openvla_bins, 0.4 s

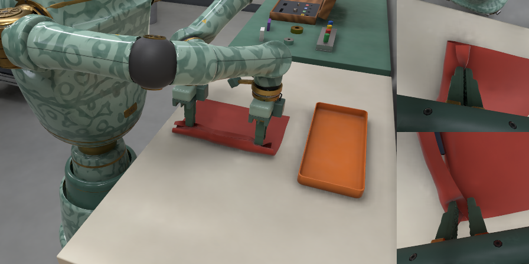R 155 13 934, -1 81 58, 37 -54 76, 16. L -21 -30 992, 1 81 59, 37 -55 75, 2. Base. Camera 591, 0 -81 -59

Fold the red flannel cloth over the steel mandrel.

130 124 131 128 128 128 37 130 124 131 128 128 128 49 128 128 128
